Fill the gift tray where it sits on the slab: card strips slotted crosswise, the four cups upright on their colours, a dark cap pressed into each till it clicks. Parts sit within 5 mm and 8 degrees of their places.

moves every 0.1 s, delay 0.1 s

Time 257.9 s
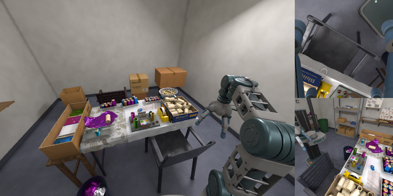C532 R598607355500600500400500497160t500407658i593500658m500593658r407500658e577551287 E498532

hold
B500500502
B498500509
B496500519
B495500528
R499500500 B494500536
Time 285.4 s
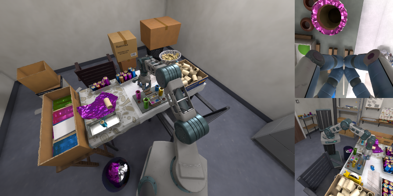C554 R494662400500600501509499600006t500488656i513500656m500512656r487500656e525573339 E519554

R514494484499481500500
R513494484499480500500
R513494484499480500500
R513494484500480500500
R513494484500481500500
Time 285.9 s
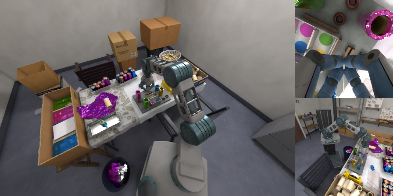C554 R501659391500600500473499596006t500488656i513500656m500512656r487500656e533566332 E519554

R512494485499481500500
R513494485499481499500
R513494484499480499500
R513494484500480500500
R513494484500481500500
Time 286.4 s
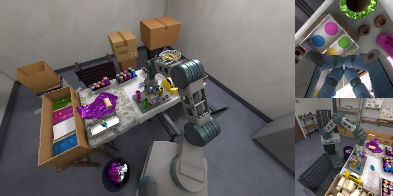C554 R507656383500600500441500581006t500488656i513500656m500512656r487500656e539560326 E519554

R513494484499481500500
R512494484499480500500
R513494485500480500500
R513495485500481500500
R511501486499484500500
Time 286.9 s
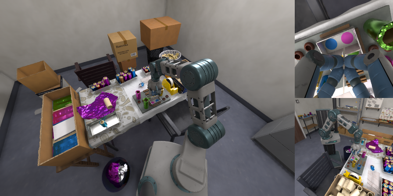C554 R514653375500600501416499555006t500488656i513500656m500512656r487500656e546555319 E519554

R507509490499488499500
R504512495499494499500
R501507498500498500500
hold
hold
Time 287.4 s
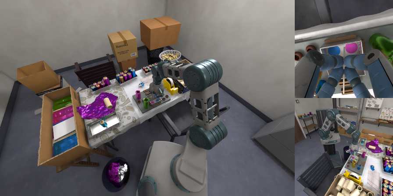C554 R516656372500600500411500545006t500488656i513500656m500512656r487500656e547555318 E519554

hold
R500502502500499500500
R500505504
R500508503500499500500
R500510501
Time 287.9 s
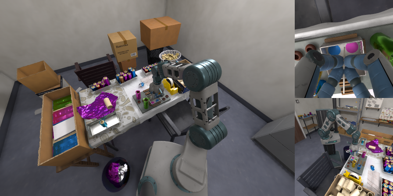C554 R516658373500600500410500544006t500488656i513500656m500512656r488500656e547556319 E519554

R500510500
R500509500
R500506500
hold
hold
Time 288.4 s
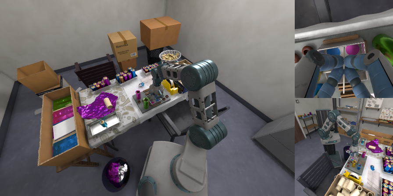C554 R516662373500600500410500544006t500488656i513500656m500512656r488500656e546557321 E519554

hold
R501500500500493500500
R502501501500487500500
R502503501500486500500
R501505501500489500500
R500508500
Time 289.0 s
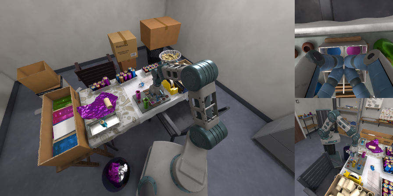C554 R517663373500600500404500529006t500488656i513500656m500512656r488500656e546558321 E519554

R500511500500498500500
R500513500
R500512501
R500508500
hold
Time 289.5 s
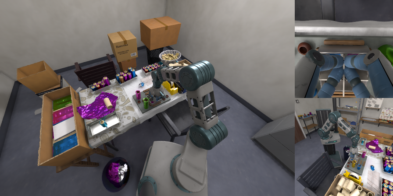C554 R517668373500600500403500526005t500488656i513500656m500512655r488500655e545560323 E519554

Rt500505497i494499497m501495497r505499497
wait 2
Rt500502499i497499499m500497499r503499499
Rt500500501i501500500m500500501r500500501
Rt500498500i502500500m500502500r498500500
Rt500498500i502500500m500502500r498500500
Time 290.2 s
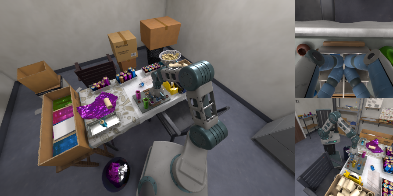C554 R517669373500600500403500526007t500487657i514500656m500513656r487500656e545560323 E519554

R500500501
hold
R500496500
R500490500
R500486500
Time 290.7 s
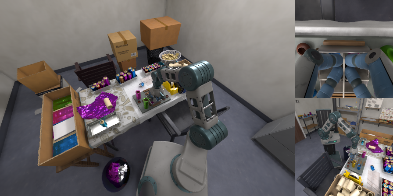C554 R517668373500600500403500526011t500485656i515500656m500515656r485500656e545559322 E519554

R500484500
R500488500
R500494500m500500499r500500499
hold
hold
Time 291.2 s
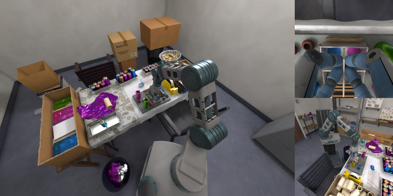C554 R517662373500600500403500526011t500485656i515500656m500515655r485500655e546557321 E519554

hold
R500493502t500487500i513500500m500513501r487500501
R501486507t500479501i521500501m500522502r479500502
R503484520t500481501
R506487534i512500501r488500502
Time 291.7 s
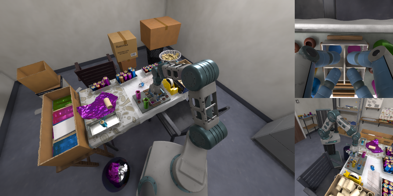C554 R517658376500600500403500526040t500470657i529500657m500529656r471500656e546557322 E519554

R507489545t500496500m500505501r494500501
R507489549500501500500
R507490550
R507493548i501500500
R506505540
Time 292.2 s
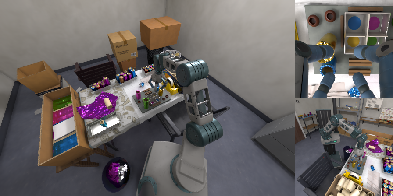C554 R521653399500600499404500527055t500463657i537500657m500537657r463500658e543568336 E519554

R504518530
R502522517
R501519507
R500511502
hold
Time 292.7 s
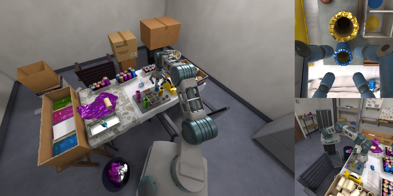C554 R522660410500600499404500527055t500463657i537500657m500537657r463500658e541577344 E519554

hold
hold
R501506499
R501512499
R501514499
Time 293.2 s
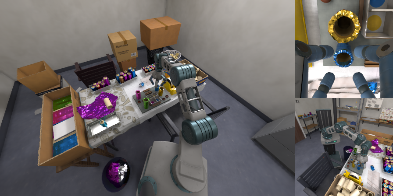C554 R522662410500600500404500527055t500463657i537500657m500537657r463500658e542577344 E519554

R500513499
R500509500
hold
hold
hold
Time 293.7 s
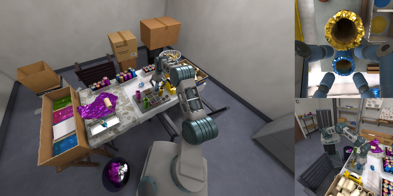C554 R522667410500600500404500527055t500463657i537500657m500537657r463500658e541579345 E519554

hold
Rt500506500i494500500m500494500r506500500
Rt500512500i488500500m500488500r512500500
Rt500512500i488500500m500488500r512500500
hold
Rt500504498i494500497m500493497r507500497
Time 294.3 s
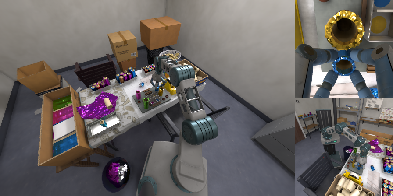C554 R523667410500600500404500527036t500473658i528500658m500528658r473500658e541579344 E519554

Rt500509495i486500493m500484492r515500493
Rt500514493i478500489m500477488r522500489
hold
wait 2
R500498500
R500490500
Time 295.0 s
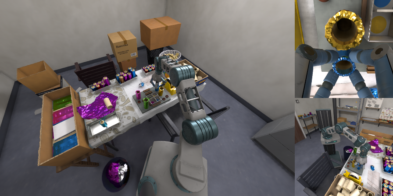C554 R522667410500600500404500527033t500474656i526500657m500526657r474500657e541579344 E519554

R500480500
R500467499e504490493
R500457496
R501453487
R500458476
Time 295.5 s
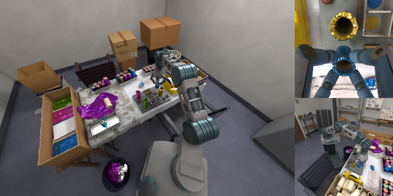C554 R522652409500600500404500527033t500474656i526500657m500526657r474500657e543571340 E519554

R500472461
R501486450
R501497445
R501504446
R501515458
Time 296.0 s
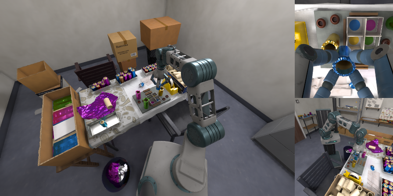C554 R522642386500600501404500527033t500475656i526500657m500526657r474500657e550555320 E519554

R500523472
R500526487
R500522495
R500513499
hold
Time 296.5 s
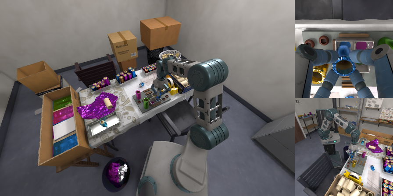C554 R523653376500600500404500527033t500474656i526500657m500526657r474500657e551555318 E519554

hold
hold
R500504500
R499508501
R497511501
R495511502
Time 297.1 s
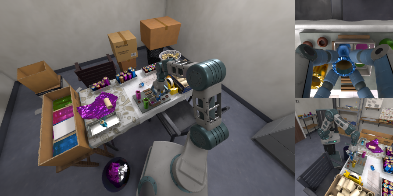C554 R522655376500600500404500527033t500474656i526500657m500526657r474500657e550556320 E519554

R497514501
R500517500
R502518499
R502516499
R501509499
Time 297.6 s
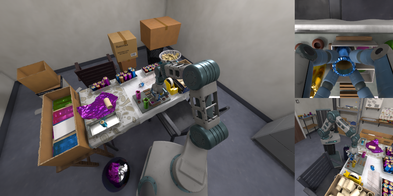C554 R522663377500600500404500527033t500475656i526500657m500526657r474500657e548559323 E519554

R500503500
hold
hold
Rt500506497i490500495m500489495r511500495
Rt500499500i501500500m500499500r501500500
Rt500498500i502500500m500502500r498500500
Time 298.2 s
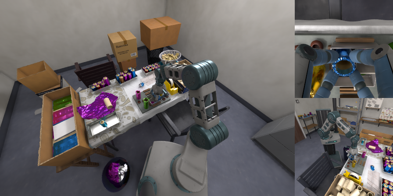C554 R522665377500600500404500527034t500474657i527500657m500527657r474500657e548559323 E519554

Rt500496500i504500500m500504500r496500500
Rt500495500i505500500m500506500r493500500
Rt500494500i505500500m500506500
Rm500504500
Rt500498501
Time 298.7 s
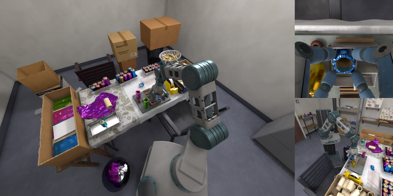C554 R522665377500600500404500527048t500466657i533500657m500534657r467500657e548559323 E519554

R500496500
R500489500
R496480501
R490473502
R478475504
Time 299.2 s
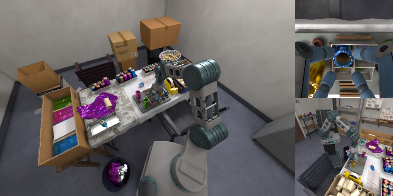C554 R520658377500600500404500527049t500466658i534500657m500534657r466500657e548557321 E519554

R464485508
R454493510
R450496511
R450496510
R450496510
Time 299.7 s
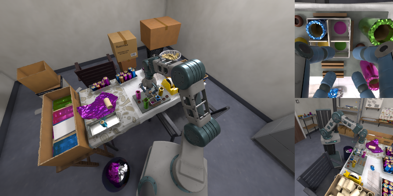C554 R497652382500600499404500527049t500466658i534500657m500534657r466500657e534561326 E519554

R452497510e469518511
R458498509
R470501506
R483506503
R494507501
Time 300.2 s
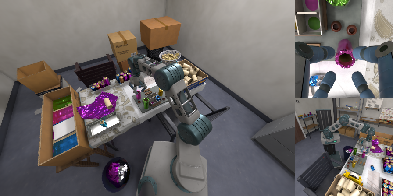C554 R479652385500600499404501527049t500466658i534500657m500534657r466500657e521568331 E519554

hold
hold
R500500500
hold
R501501500t500497500i504500500m500503500r496500500
R501507500
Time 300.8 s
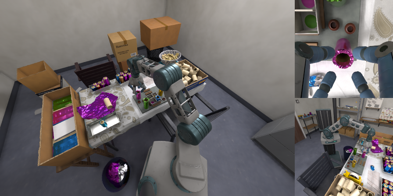C554 R478654386500600500404500527050t500465658i535500657m500535657r465500657e521568331 E519554

R501513500r497500500
R501517499
R500516499
R500510500
hold
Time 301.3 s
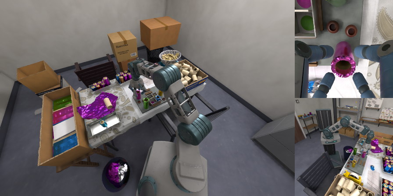C554 R479661386500600500404500527055t500463658i538500657m500537657r463500658e520571332 E519554

hold
hold
Rt500512500i489500500m500489500r512500500
hold
Rt500512500i489500500m500488500r512500500
Rt500501500i496500501m500500499r506500500
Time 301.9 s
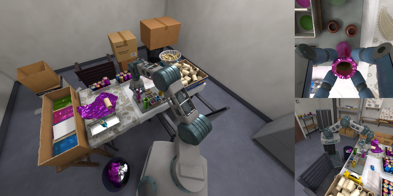C554 R479661386500600500404500527038t500473658i529500658m500529658r472500658e520571332 E519554

Rt500505498i496500499m500494498r505500498
Rt500510495i487500494m500485493r514500493
Rt500516493i478500489m500477490r521500489
Rt500516493i477500489m500476489r523500489
Rt500515493i478500489r522500489
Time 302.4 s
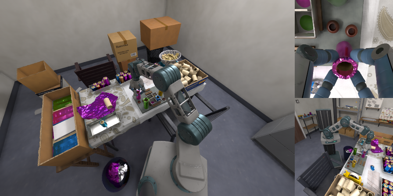C554 R479661386500600500404500527035t500474657i528500657m500528657r474500657e520571332 E519554

hold
R501496500
R501489499
R507481496
R517473492
R529473486
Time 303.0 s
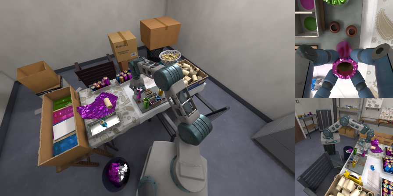C554 R482654384500600500404500527035t500475657i528500657m500529657r474500657e524566329 E519554

R537479482
R542486479
R544488478
R542489479
R537491481
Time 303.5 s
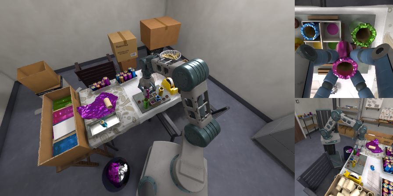C554 R503645374500600501404500527035t500475657i528500657m500529657r474500657e541554318 E519554

R527497486
R516505492
R506509497
hold
R501501499
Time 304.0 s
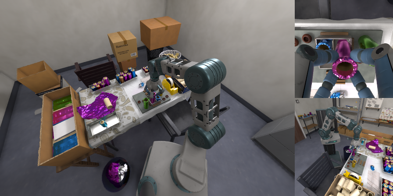C554 R511647369500600500404500526035t500475657i528500657m500529657r474500657e546552314 E519554

hold
hold
R500504501500501500500t500514494i478501489m501476489r521501489
R500509502i478501489m501476489r521501489
R500511504i478501489m501476489r521501490
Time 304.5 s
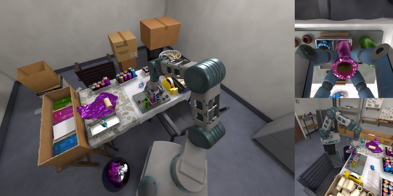C554 R511648370500600500404500527035t500474657i528500657m500528657r474500657e546553315 E519554

R501511505i478501489m501476489r521501490
R501514503i478501489m501476489r521501490
R501517500i478501489m501476489r521501490
R500518499i478501489m501476489r521501490
R499517499i478501489m501476489r521501490
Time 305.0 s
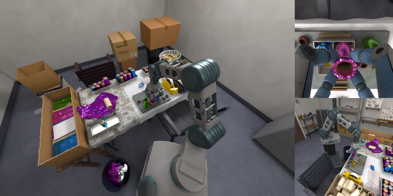C554 R511656371500600500404500527035t500474657i528500657m500528657r474500657e544555318 E519554

R500512499i477502489m501476489r521502490
R500506499i477502489m501476489r521502490
R500502500i477502489m501476489r521502490
R500501500i477502489m501476489r521502490
Ri477502489m501476489r521502490
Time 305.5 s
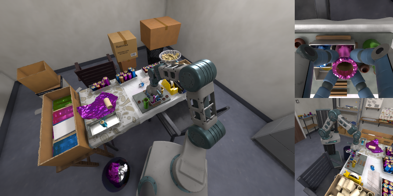C554 R511660371500600500404500527035t500474657i528500657m500528657r474500657e543556319 E519554

Ri477502489m501476489r521502490
Ri477502488m501476489r521502490
Rt500507497i488501495m501488495r511501495
Rt500501500i500500501m500501500r501500500
Rt500498500i502500500m500502500r498500500
Rt500496500i504500500m500504500r496500500
Rt500493500i506500499m500505500r494500500
Rt500493500m500505500r494500500
Rt500496500i502500500m500501500r496500500
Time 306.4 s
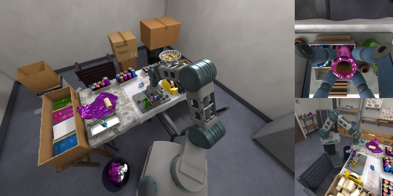C554 R511660371500600500404500527048t500467658i534500657m500534658r467500658e543556319 E519554

Rt500499500
R500495500m500499500
R500486500
R501477501
R503469503
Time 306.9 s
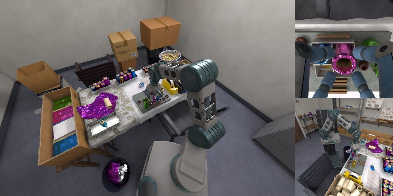C554 R511655371500600500404500527049t500466657i534500657m500534657r466500657e545554317 E519554

R509474512
R518487524
R527500535
R532506541
R531507541
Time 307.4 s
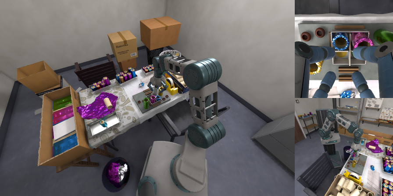C554 R521649384500600499404500527049t500466657i534500657m500534657r466500657e548557323 E519554

R528507537
R521507527e507516518
R511510514
R504509504
R500505501
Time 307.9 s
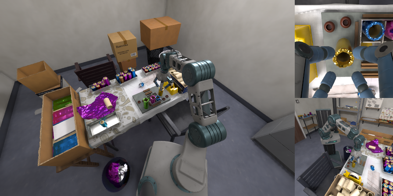C554 R530653396500600499404500527049t500466657i534500657m500534657r466500657e551564331 E519554

hold
hold
hold
R500507499t500497500i503500500m500503500r497500500
R500514498
R500517499t500497500m500503500
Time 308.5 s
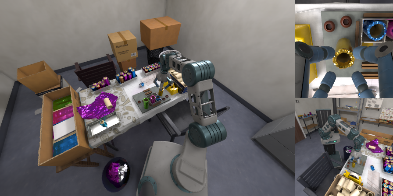C554 R530655396500600500404500527052t500464658i535500657m500535658r464500657e551564332 E519554

R500516500
R500510500
hold
hold
Rt500506500i494500500m500494500r506500500
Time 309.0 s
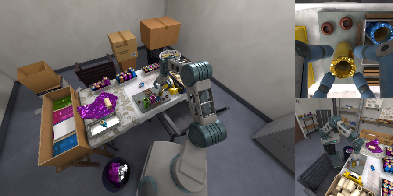C554 R530661395500600500404500527056t500462658i537500657m500537658r463500658e550566333 E519554

Rt500512500i488500500m500488500r512500500
Rt500512500i488500500m500488500r512500500
Rt500502499i497500499m500497499r503500499
Rt500506497i491500496m500490496r510500496
Rt500511494i482500491m500482491r518500491
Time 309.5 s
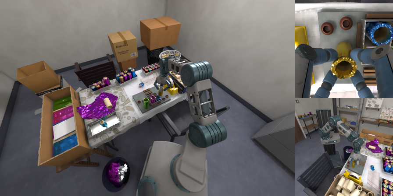C554 R530661395500600500404500527038t500472657i528500657m500529657r472500657e550566333 E519554

Rt500515493i478500489m500477489r522500489
Rt500514494i479500490
R500498500t500513495r521500490
R500491500
R499482499
R492472495
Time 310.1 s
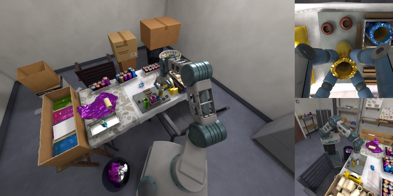C554 R530658395500600500404500527035t500473656i527500656m500527657r473500656e550564332 E519554

R482467491
R471473486
R466483483
R474494487
R486501493
